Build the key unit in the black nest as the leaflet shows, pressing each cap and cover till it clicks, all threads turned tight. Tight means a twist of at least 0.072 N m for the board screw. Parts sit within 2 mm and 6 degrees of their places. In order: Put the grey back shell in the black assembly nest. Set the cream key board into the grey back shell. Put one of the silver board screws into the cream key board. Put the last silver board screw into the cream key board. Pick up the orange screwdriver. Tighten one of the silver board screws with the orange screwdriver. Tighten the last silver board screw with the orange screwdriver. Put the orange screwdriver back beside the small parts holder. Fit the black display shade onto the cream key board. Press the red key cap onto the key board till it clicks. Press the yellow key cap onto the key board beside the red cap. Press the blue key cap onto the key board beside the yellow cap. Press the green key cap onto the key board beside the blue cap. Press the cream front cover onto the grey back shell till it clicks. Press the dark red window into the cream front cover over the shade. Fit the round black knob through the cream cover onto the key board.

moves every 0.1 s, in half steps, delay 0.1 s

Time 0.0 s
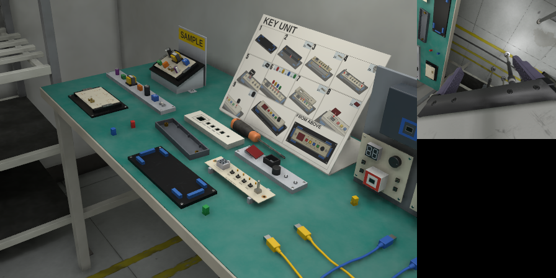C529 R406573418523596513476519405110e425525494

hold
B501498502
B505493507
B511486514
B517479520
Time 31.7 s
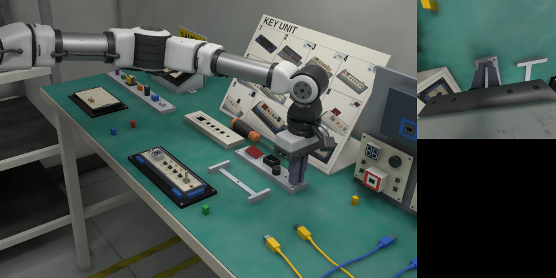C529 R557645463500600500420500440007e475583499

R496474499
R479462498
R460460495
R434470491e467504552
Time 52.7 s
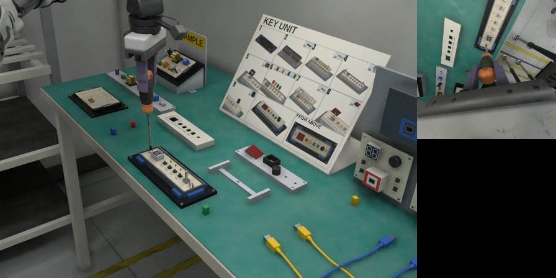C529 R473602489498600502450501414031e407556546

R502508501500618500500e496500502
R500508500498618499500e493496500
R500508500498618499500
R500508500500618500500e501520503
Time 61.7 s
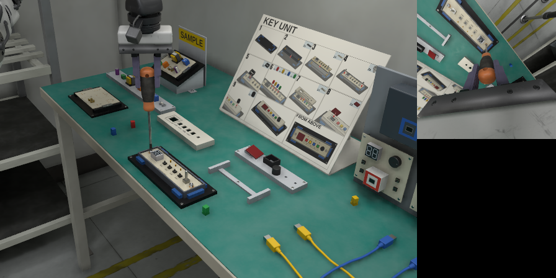C529 R473601489499600503405500469031e403541543

R498498499500384500500e498494499
R500500500500384500500e497498501
R502500501500384500500e501508503
R500500500500384500500
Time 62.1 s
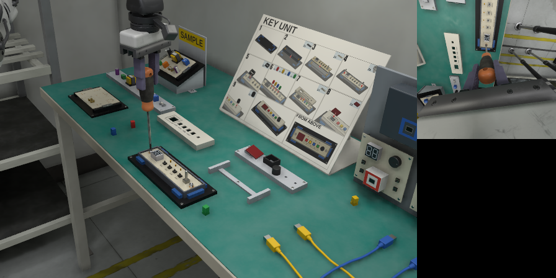C529 R473601489498600501461500408031e403540542

R499500497500384500500e497500501
R498500499500384500500e493498500
R500498500500384500500e496508502
R500498500499382502500e493498500
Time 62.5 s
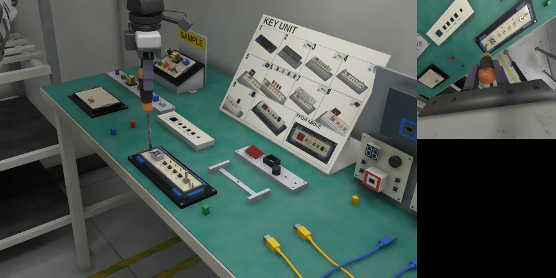C529 R473601489498600499544500410031e401539542

R501500498499382502500e494492498
R500500500500384500500e496508502
R500500500500384500500e494502501
R500502500499392502500e494494498
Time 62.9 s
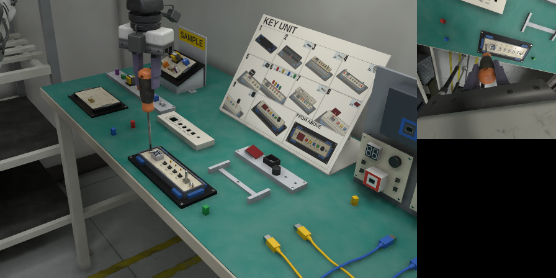C529 R473600488500600498597499474031e400540543

R500508500499432502500e499506502
R500514500500482500500e507528507
R500512500500542500500e515540510
R501506498500590500500e517542511
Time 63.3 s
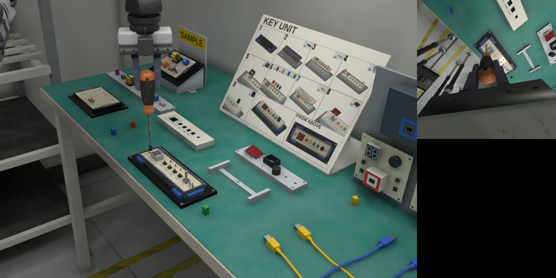C529 R473602489500600497600500510031e401543544

R500506500500614500500e512530508
R500506500498618499500
R500506500498618499500
R500506500498618499500
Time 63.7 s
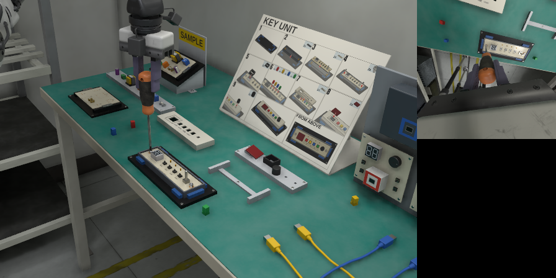C529 R473602489498600498576500435031e404550545

R500506500498618499500
R500506500498620499500
R500506500498620499500e508524503
R500506500498618499500e502508501
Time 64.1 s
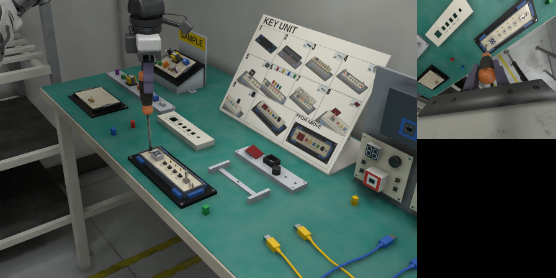C529 R473602489497600500501500400031e407556546

R500506500498618499500
R500506500498618499500e502512501
R500506500498618499500e496496499
R500506500498618499500e490490500
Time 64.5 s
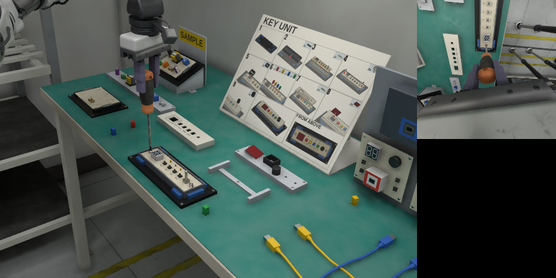C529 R473602489498600502425500434031e407556546

R501506498500620500500
R503506499500620500500e499508502
R502506501498618499500e493502500
R500506500498618499500
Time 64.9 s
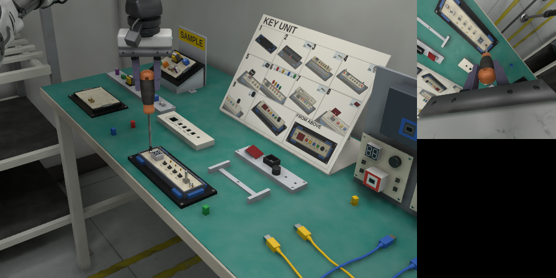C529 R473602489500600503401500514031e406556546

R501506498498618499500e498524503
R501506498500618500500e494502501
R501506498498618499500
R500506500498612499500
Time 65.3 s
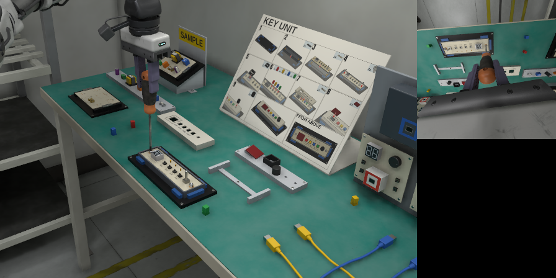C529 R473602489502600502445499583031e405559547

R500506500498572499500
R501506498500528500500
hold
hold
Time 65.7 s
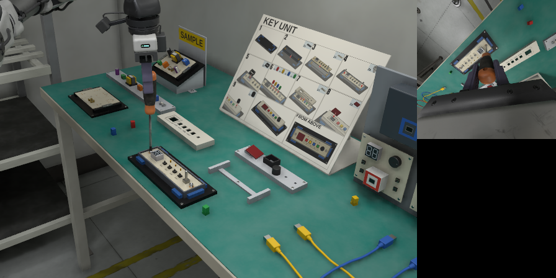C529 R473602489503600501484499599031e406561547

R500498500
R500492500497494501500
R500488500497454501500
R499492502500410500500
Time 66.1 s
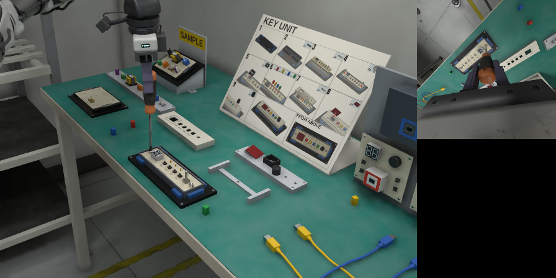C529 R473601489502600500479500598031e406560547

R499496502502388501500e489448495
R500498500500384500500
R500500500500384500500
R499500502500384500500
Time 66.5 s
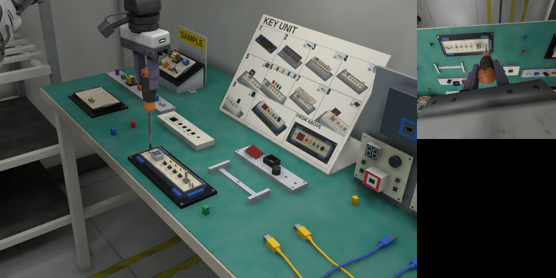C529 R473600489501600502414500552031e404549545

R499498502499384502500
R499498502500384500500
R500500500500384500500
R500500500500384500500e502486494
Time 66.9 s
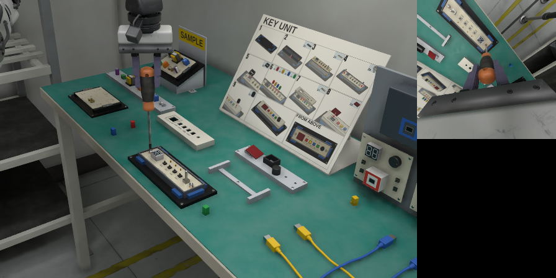C529 R473600489499600503405500470031e402540542

R500500500500382500500
R500500500500384500500e502504501
R500498500500384500500e498500499
R501500498500384500500e501510503
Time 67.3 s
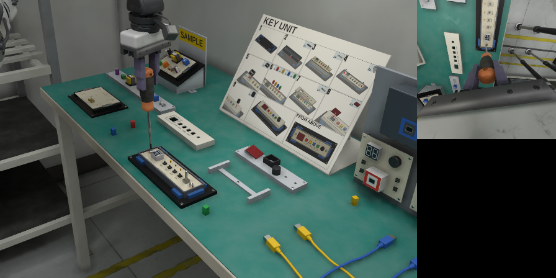C529 R473600489498600501461500408031e402539542

R500500500500384500500e496498499
R499500497499384502500e498506503
R498500499499384502500e497496498
R500500500500384500500e497506501
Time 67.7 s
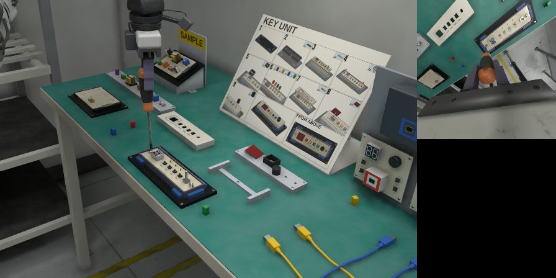C529 R473601488498600498544500410031e402540543

R500498500502384501500e493496500
R500500500500384500500e494498498
R500500500499382502500e492492497
R500500500499390502500e497496498
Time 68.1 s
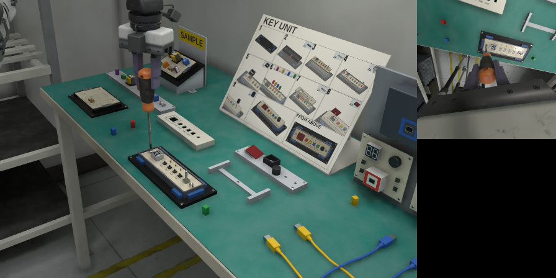C529 R473601489500600498597500474031e400539542

R500508500500432500500e503512502
R501516498500482500500e508530510
R500514500500544500500e512540511
R500506500500590500500
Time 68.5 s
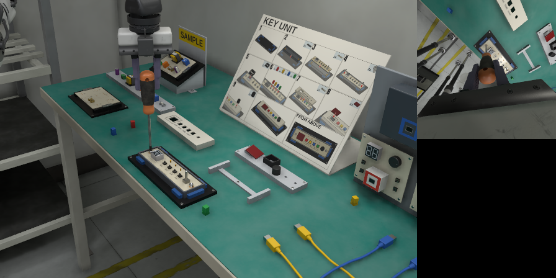C529 R473602488500600498600500510031e401544544

R500506500500612500500e512530508
R500506500500618500500
R500506500498620499500
R499506502498618499500
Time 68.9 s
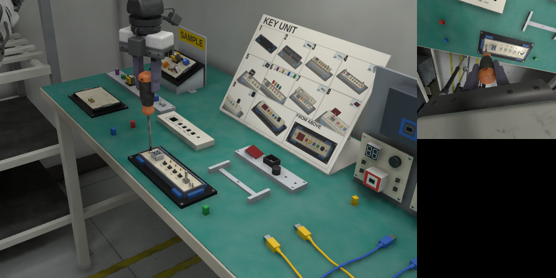C529 R473602488498600498576500435031e404550545

R499506502498618499500
R500506500500618500500
R500506500500618500500e511522502
R500506500498620499500e502508501
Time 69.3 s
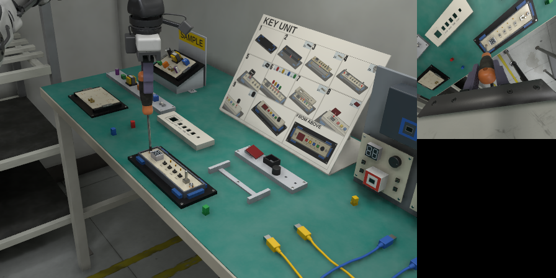C529 R473602489497600500501500400031e407556546

R500506500498620499500
R500506500498618499500e498496499
R502506501498618499500e496496499
R500506500498618499500
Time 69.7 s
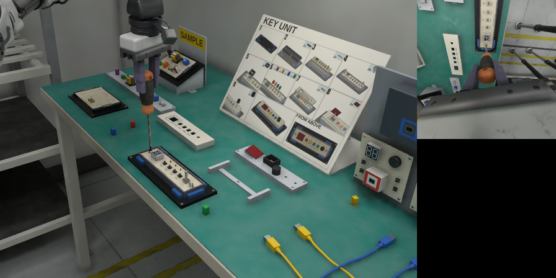C529 R473602489498600502425500434031e406556546

R500506500498618499500e496502499
R503506499498620499500
R501506498498620499500
R501506498500618500500e493502503
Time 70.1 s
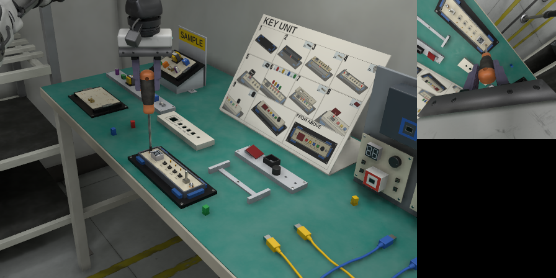C529 R473602489500600503401500514031e407558546

R501506498498618499500e490496500
R501506498498618499500
R501506498498620499500e496518502
R500504500497612501500e493502500
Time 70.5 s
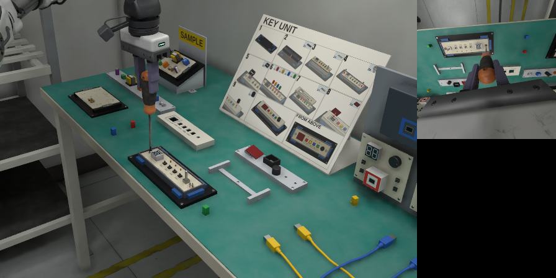C529 R473602489502600502445499584031e406559547

R500498500498570499500
R498492499500520500500
R501488498500458500500
R500492500499410502500
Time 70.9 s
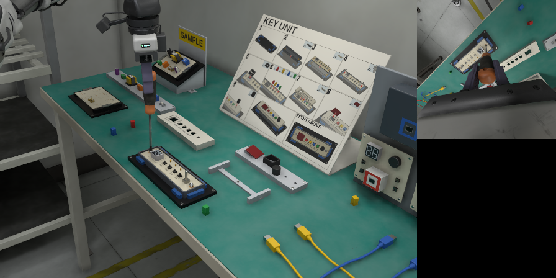C529 R473601489502600501478500598031e405557546

R499496502499388502500
R499498502500386500500e490448490
R500500500500384500500
R500500500500384500500e497470493
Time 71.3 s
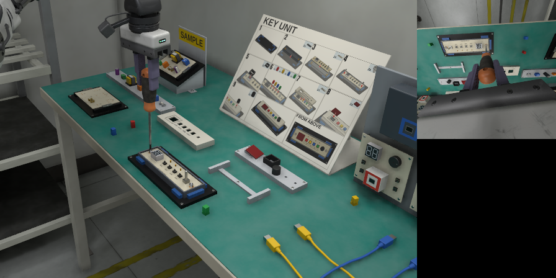C529 R473601489501600502415500552031e403546544

R499500502500384500500
R499500502500384500500
R499498502499384502500
R500498500499384502500e501488496
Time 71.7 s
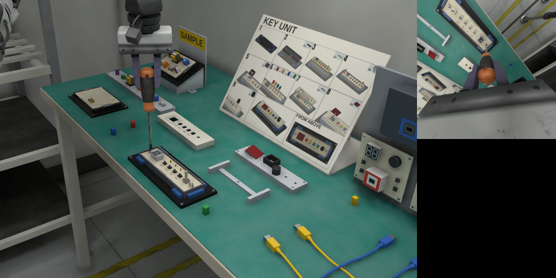C529 R473601489499600502405500470031e402539542

R501500498500384500500e503500499
R501500498500384500500e503510502
R498500499500384500500e498498499
R498500499500384500500e499506502
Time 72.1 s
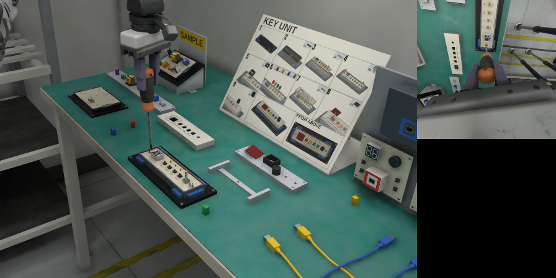C529 R473601489498600500460500408031e402540542

R500500500502382501500e497492498
R501500498499382502500e497502501
R500498500499384502500e494496498
R500498500500384500500e496506502
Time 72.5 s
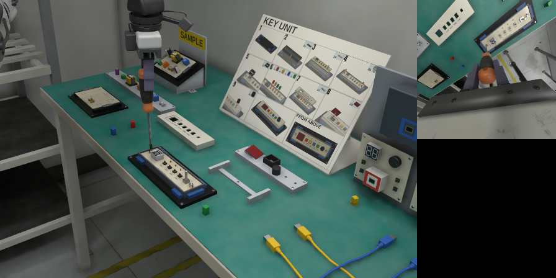C529 R473601488498600498544499410031e401539542

R500500500502384501500e493496500
R500500500499384502500e494504501
R500500500499384502500e495494497
R500500500500392500500e495492497
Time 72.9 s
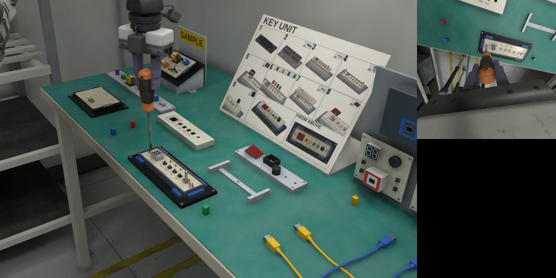C529 R473601489499600497597500474031e400539542

R500508500502430501500e501508503
R500516500e506526509
R500514500
R500504500500500500500
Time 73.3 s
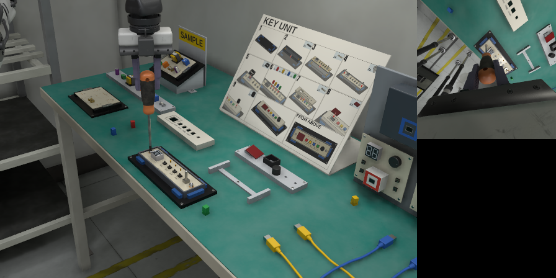C529 R473602489500600498599500515031e401542543

hold
hold
R500506500500546500500
R500506500500592500500
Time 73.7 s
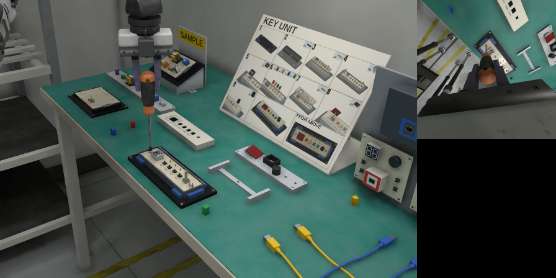C529 R473602489500600498600500504031e401543544

R500506500498612499500e514550512
R500506500498614499500
R500506500498616499500
R500506500498616499500
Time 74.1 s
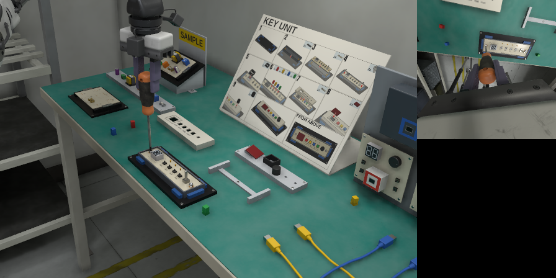C529 R473602489498600499571500430031e404551546

R500506500498616499500e517546504
R500506500498614499500
R500506500498614499500e504510501
R500506500498616499500e500500500
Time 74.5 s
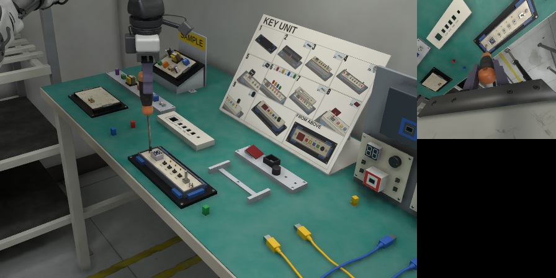C529 R473602489497600500496500400031e407557546

R500506500498616499500e500502500
R500506500498614499500e498498499
R501506498498614499500
R501506498498616499500e498500499
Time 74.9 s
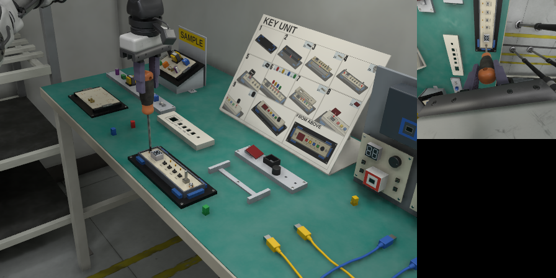C529 R473602489499600502424500435031e407557546

R503506499498616499500e497494498
R502506501497614501500
R501506498498614499500e498520503
R501506498498616499500e492502502
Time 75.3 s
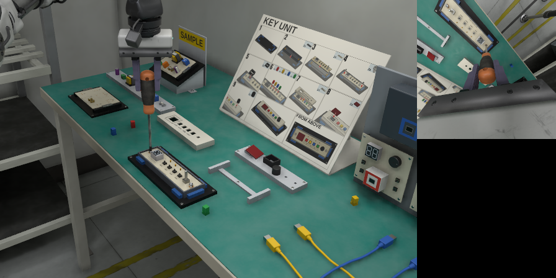C529 R473602489500600503401500512031e407557546

R501506498498616499500
R501506498498614499500
R501506498498614499500e492504502
R501506498498616499500e490496500
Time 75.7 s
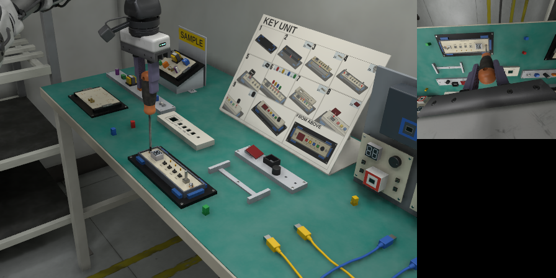C529 R473602489502600502442499581031e406558546

R501506498498616499500
R501506498498608499500
R501506498497568501500
R501506498498528499500
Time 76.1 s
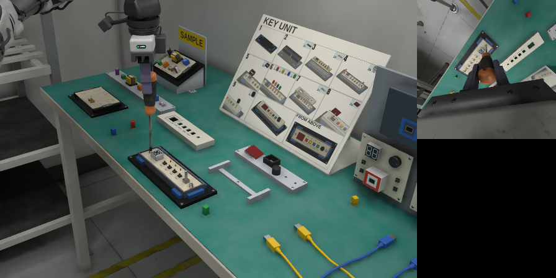C529 R473602489502600500508499600031e406562547

hold
R500506500
R500504500
R500498500
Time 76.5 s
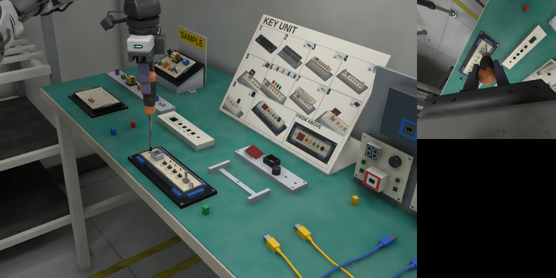C529 R473602489503600500510499599031e406562547

R501492498499492502500
R500488500499456502500
R500492500500418500500
R499496502500398500500
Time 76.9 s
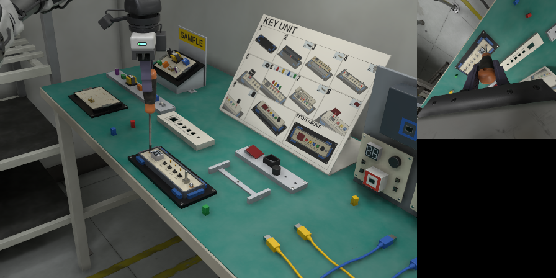C529 R473601489502600501480500598031e405558547

R500498500500394500500
R500500500500394500500
R499500502500394500500
R499500502500394500500
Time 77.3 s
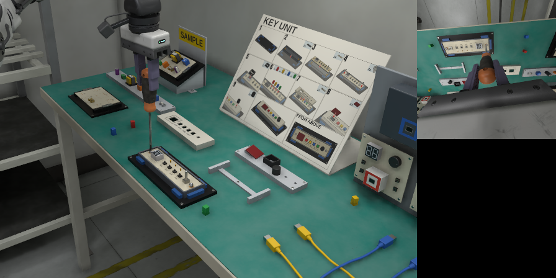C529 R473601489502600502417500555031e404550545

R499500502499394502500
R500500500499394502500
R500498500500392500500
R500498500500392500500e497474491
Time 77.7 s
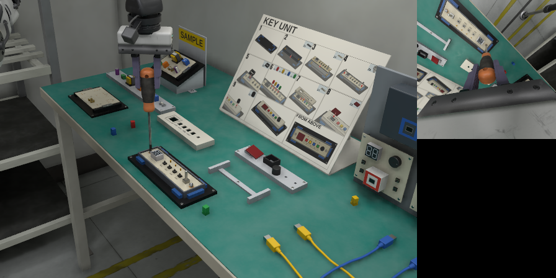C529 R473601489499600502402500480031e403541543

R499500502500394500500e498490496
R500500500500394500500e499492497
R498500499500394500500e503502499
R499500497500394500500
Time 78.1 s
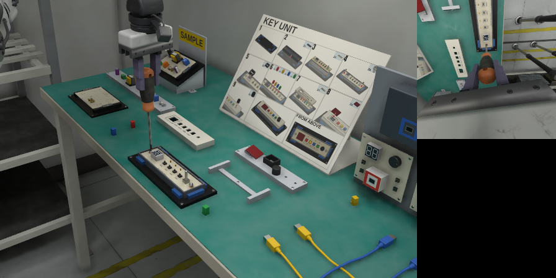C529 R473601489498600501445500417031e402540543

R500500500499400502500e501510503
R500508500499436502500e504524508
R500516500e505522506
R500512500e503508502
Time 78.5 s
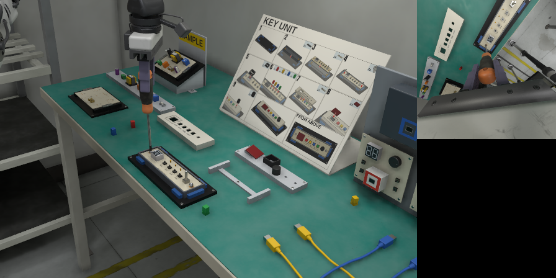C529 R473603489497600500489500401031e403542543

R498506499500500500500
hold
R500506500
R500506500500508500500
